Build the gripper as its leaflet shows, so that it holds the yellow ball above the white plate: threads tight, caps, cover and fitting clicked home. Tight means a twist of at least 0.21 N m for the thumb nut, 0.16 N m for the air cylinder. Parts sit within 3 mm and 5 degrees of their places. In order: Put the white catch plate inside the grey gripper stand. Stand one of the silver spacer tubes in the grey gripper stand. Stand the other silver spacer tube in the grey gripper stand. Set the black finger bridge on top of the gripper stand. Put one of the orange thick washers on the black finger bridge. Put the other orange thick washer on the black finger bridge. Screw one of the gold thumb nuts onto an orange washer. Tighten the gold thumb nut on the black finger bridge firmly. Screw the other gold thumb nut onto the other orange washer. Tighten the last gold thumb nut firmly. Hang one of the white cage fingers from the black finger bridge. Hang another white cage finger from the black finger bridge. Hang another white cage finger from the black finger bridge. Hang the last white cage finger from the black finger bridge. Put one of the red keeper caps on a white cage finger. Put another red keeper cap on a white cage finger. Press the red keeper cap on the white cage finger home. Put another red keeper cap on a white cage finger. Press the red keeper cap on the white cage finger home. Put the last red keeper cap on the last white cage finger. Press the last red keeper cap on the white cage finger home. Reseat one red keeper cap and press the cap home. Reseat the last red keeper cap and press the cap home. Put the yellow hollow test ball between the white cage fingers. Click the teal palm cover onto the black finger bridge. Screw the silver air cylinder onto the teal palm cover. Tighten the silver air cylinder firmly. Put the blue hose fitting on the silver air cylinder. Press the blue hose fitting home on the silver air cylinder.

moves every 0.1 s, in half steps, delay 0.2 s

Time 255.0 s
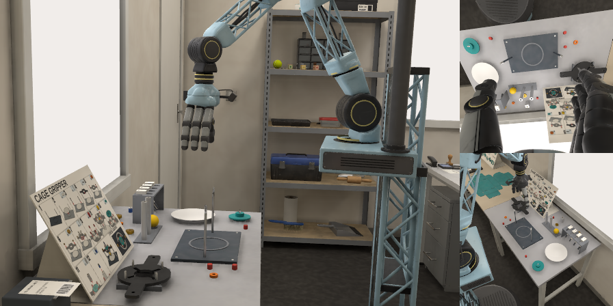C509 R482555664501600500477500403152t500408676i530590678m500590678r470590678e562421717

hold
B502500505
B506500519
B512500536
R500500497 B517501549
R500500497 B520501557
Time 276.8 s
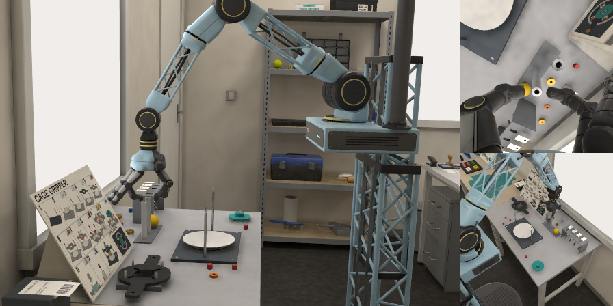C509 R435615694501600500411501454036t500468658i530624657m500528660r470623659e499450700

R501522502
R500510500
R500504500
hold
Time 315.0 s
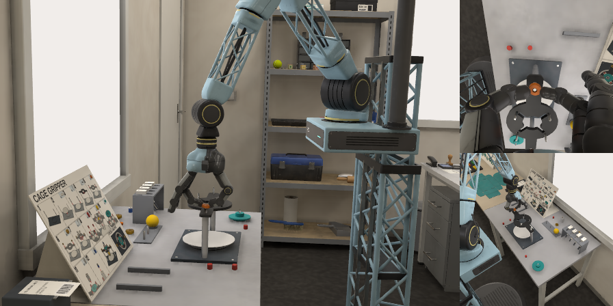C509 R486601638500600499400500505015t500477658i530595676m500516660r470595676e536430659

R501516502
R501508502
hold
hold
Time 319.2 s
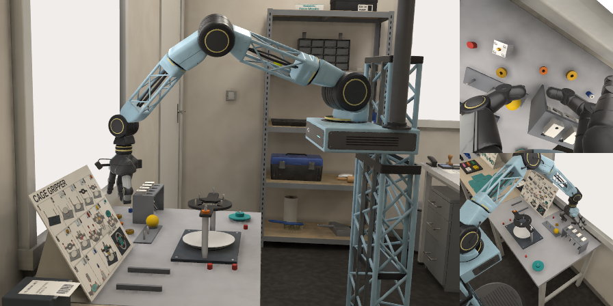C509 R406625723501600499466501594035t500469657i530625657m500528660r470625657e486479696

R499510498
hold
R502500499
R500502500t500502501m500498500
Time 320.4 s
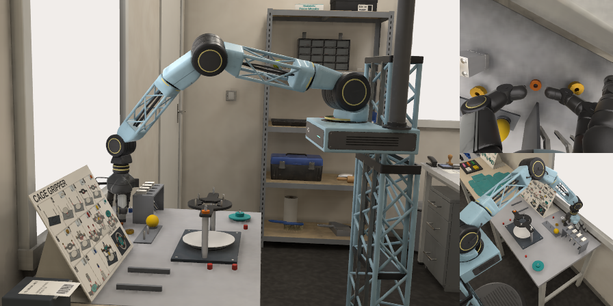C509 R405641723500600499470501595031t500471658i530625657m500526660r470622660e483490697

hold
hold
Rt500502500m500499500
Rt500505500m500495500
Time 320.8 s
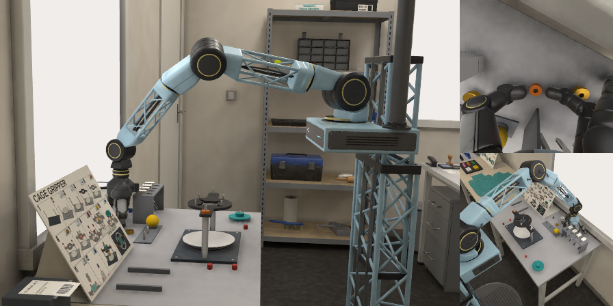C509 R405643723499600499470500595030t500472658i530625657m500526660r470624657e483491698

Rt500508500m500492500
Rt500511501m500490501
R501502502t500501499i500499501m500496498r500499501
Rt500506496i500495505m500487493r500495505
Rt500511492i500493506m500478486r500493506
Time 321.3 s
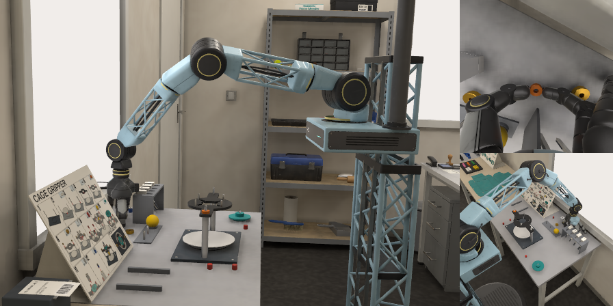C509 R405643723499600499470500595018t500478658i530625657m500520661r470624657e483491698

Rt500513492i500492507m500477486r500492506
Rt500516492i500491507m500476486r500490508
R502500496i500492506m500475486r500491507
R504482495i500492506r500492506
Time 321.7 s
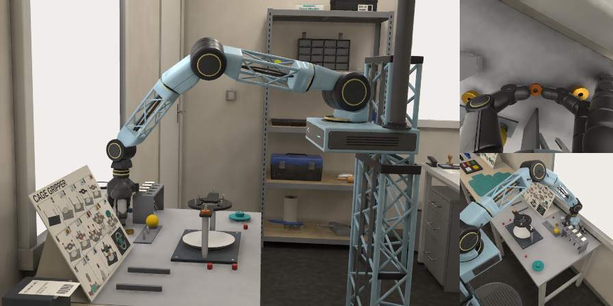C509 R405643724499600500470500595016t500478657i530618663m500518659r470618663e483491697

R504454495497498500500t500516491i500493505r500492505
R511414494497490500500
R524386494499484498500r500496503e531402488
R540376489499482498500i500498501r500493504
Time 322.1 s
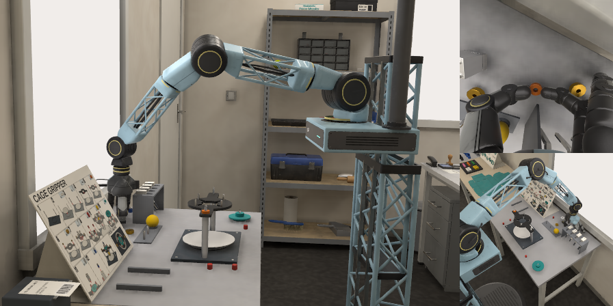C509 R405637723499600500469500595016t500478658i530610669m500518660r470609670e485482697

R558382483500478497500i500498501r500494503
R574392481500476497500i500497501r500501499
R586402477500474497500i500496502
R596412474500474497500i500495503
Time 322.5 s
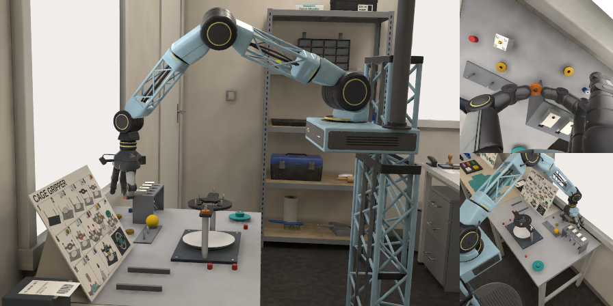C509 R415612721499600499455500589016t500478658i530606671m500518660r470599676e496457694

R605422472500474497500i500494503
R612432472500476497500
R616442471500478497500
R620452468500478497500i500497501
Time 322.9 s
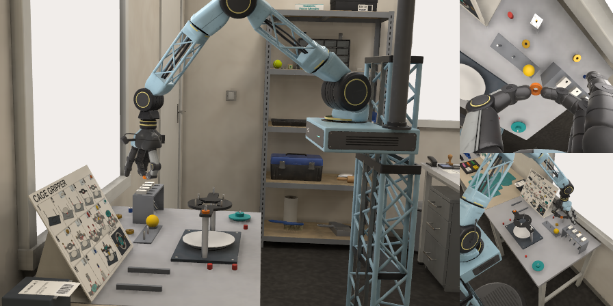C509 R435594715498600499439500579016t500478658i530600674m500518660r470603673e512434694

R623462466500480497500
R626472466500486497500i500497501e577440488
R628484466500492497500
R627506465
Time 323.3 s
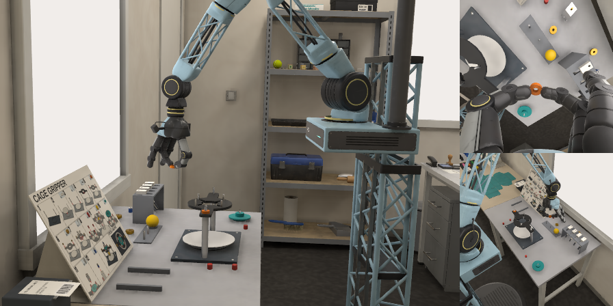C509 R461584708498600499428499569016t500478658i530596676m500518660r470603673e530418693

R618526469
R582544479
R544548489
R518534497
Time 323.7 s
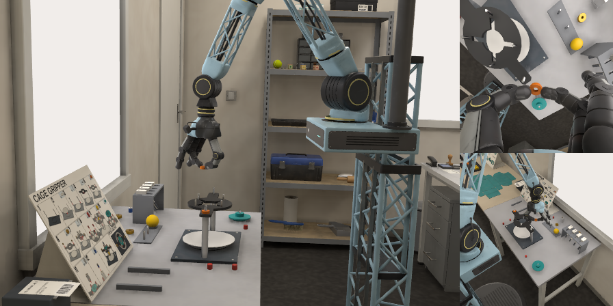C509 R486586701499600499426499568016t500478658i530595676m500518660r470603673e537413692

hold
hold
hold
R500514500
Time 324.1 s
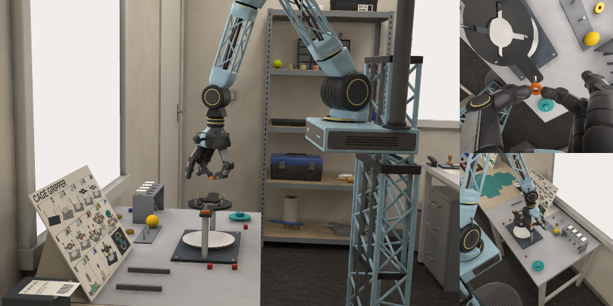C509 R490592700499600499426500568016t500478658i530595676m500518660r470603673e534415693

R503526498
R502532499
R502532499
R500528500
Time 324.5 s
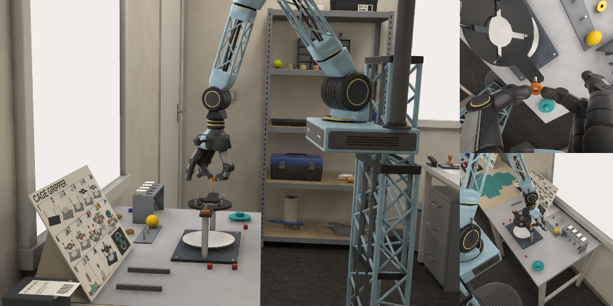C509 R490595700500600499426500568016t500478658i530595676m500518660r470603673e530418693

R500522500
hold
R500502500500500500500
hold
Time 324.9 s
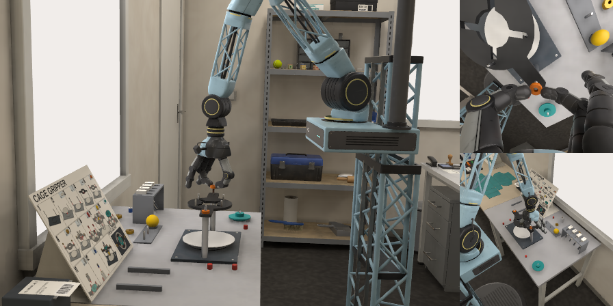C509 R490601700500600499426500568016t500478658i530595676m500518660r470603673e526421694

hold
R500514500
R501526502
R500526500
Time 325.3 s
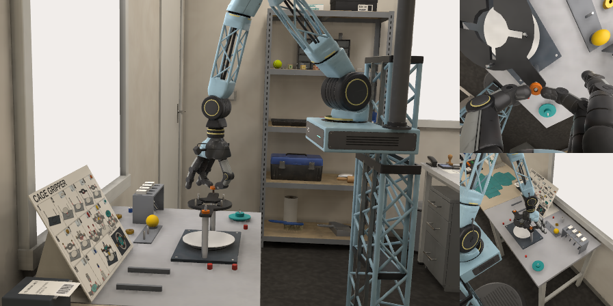C509 R490601700500600499426500568016t500478658i530595676m500518660r470603673e525422694

R500516500
R501508502
R501504502
hold
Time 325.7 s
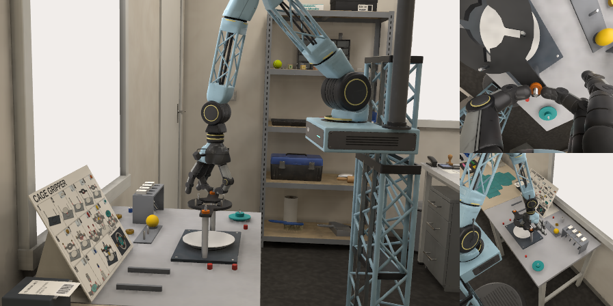C509 R490605700500600499426500568016t500479658i530595676m500518660r470603673e521424695

hold
Rt500508496m500486493r500502499
R500502500t500499500m500499500r500501500
R500500500m500501500
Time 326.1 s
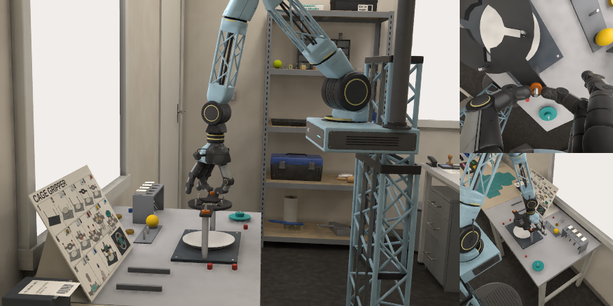C509 R490606700500600499426500568016t500479657i530595676m500518660r470603673e521424696

Rt500499500
Rt500499500m500501500r500499501
Rt500498500i500502499m500501500r500500501
Rt500494500i500505497m500505499r500503498
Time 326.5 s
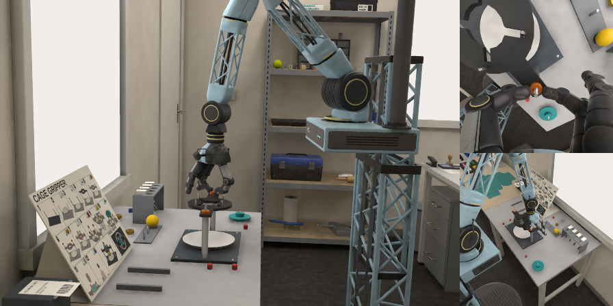C509 R490606700500600499426500568019t500477657i530595676m500520660r470604673e522424695

R501498502t500490501i500516492m500509500r500509494
Rt500493501i500517490r500517488
Ri500516490m500504500r500513491
Rt500499500i500514489r500513490
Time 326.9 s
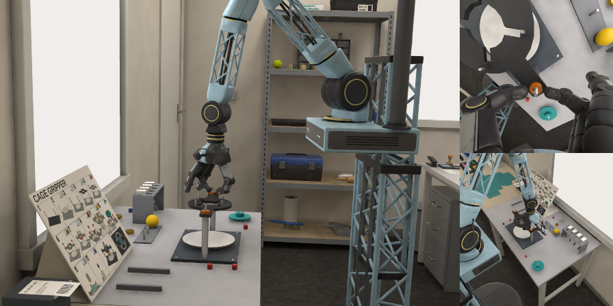C509 R490605700500600499426500568034t500470658i530608669m500527660r470610669e522424695

Ri500511491
R500496500i500507494r500508493
R500478500t500499500i500504497m500502500
R492458499500502500500r500504496
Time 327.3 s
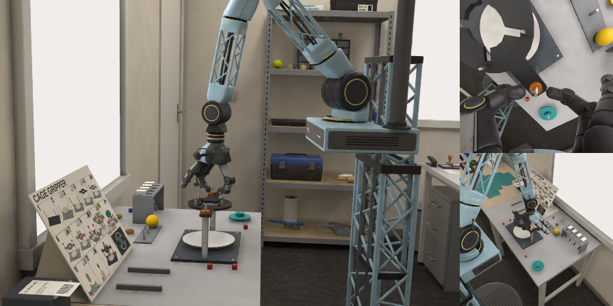C509 R490605700500600499426500568036t500469658i530622658m500528660r470621661e522424695

R452446497500504500500
R408452495500508500500r500504496
R377474494500510500500
R368498493502512499500
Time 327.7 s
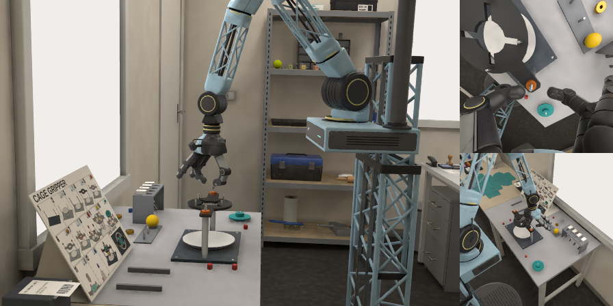C509 R481595700499600499429500570038t500468657i530625657m500530660r470621660e528420691

R367516494502512499500
R368528493500512500500
R372538495500514503500
R377548494500514503500
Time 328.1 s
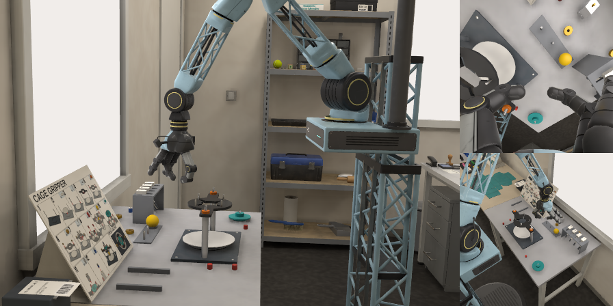C509 R453597698501600500435501576038t500468657i530625657m500530660r470621660e517433684

R382560495500514503500e432598484
R391574496500512503500
R414594496498510504500
R438608498498508504500
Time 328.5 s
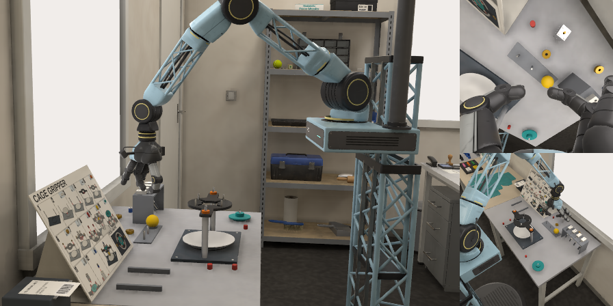C509 R428610697501600500443501582038t500468657i530625657m500530660r470621660e503454681

R467598500500506503500
R490574497
R502540499
hold
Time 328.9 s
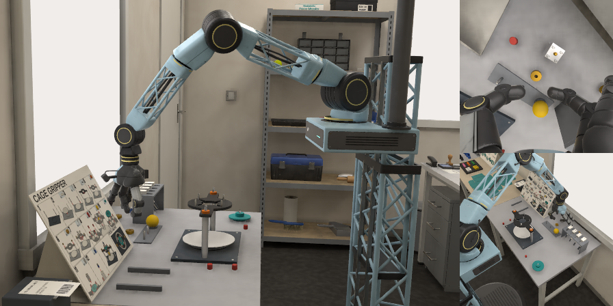C509 R419629697501600500446501584038t500468657i530625657m500530660r470621660e493472681

hold
hold
R500514500
R497528500
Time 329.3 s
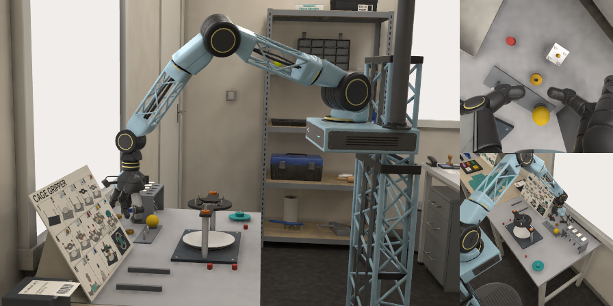C509 R419631697500600500446500584038t500468657i530625657m500530660r470621660e493473682

R497536500
R497532500
R500532500
R500530500
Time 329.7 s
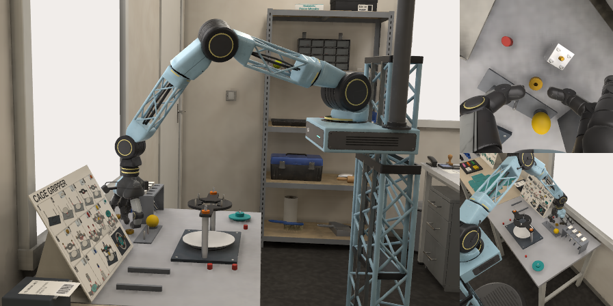C509 R419638697500600500446500584038t500468657i530625657m500530660r470621660e491478682

R500524500
R501516502
R501508502
R500502500
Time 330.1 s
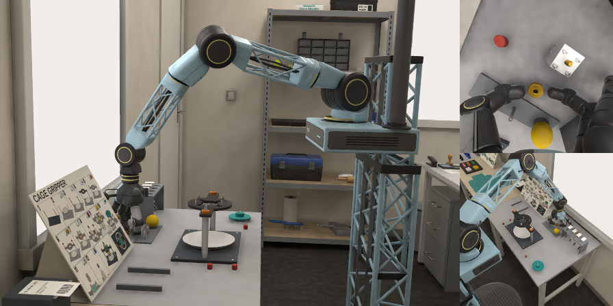C509 R419643697500600500446500584038t500468657i530625657m500530660r470621660e489482682

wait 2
Rt500504501m500497501r500503497
Rt500507500m500493500
Rt500510500m500490500
Rt500502499m500496499
Rt500507497i500494505m500488494r500500499
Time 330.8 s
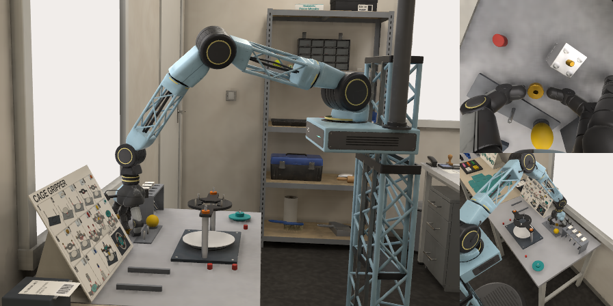C509 R419643697500600500446500584030t500472658i530625657m500526660r470621660e489482682

Rt500512493i500493506m500479488r500497503
Rt500514492i500492506m500477486r500493505
Rt500516492i500492506m500476487r500492506
Rt500515493i500492506
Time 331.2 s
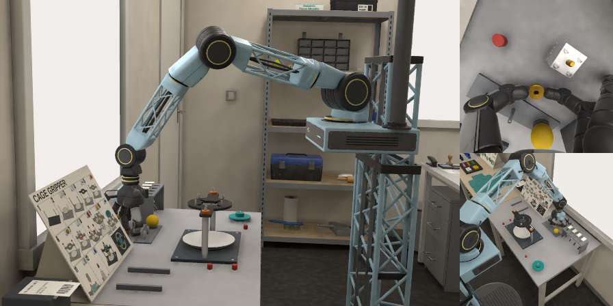C509 R419643697500600500446500584022t500476657i530620661m500522658r470620661e489482682

R502490499i500492506r500492506
R503468498497498500500i500492505
R512434499497488500500i500492505r500492505
R527400502499474498500i500492505r500492505e532408506
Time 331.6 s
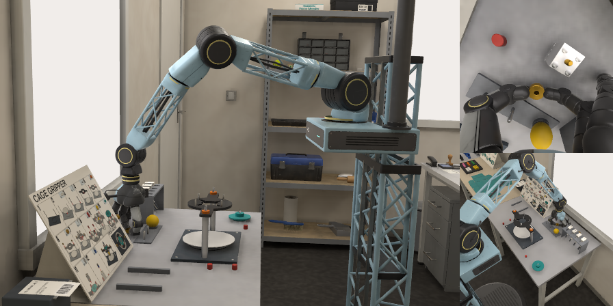C509 R419642697499600500446500584022t500476656i530612667m500522658r470613666e490480682

R548386503500464500500i500492505r500492505
R568394503500458500500i500492505r500492504
R583406506500454497500i500493504r500495503
R596414507502450496500
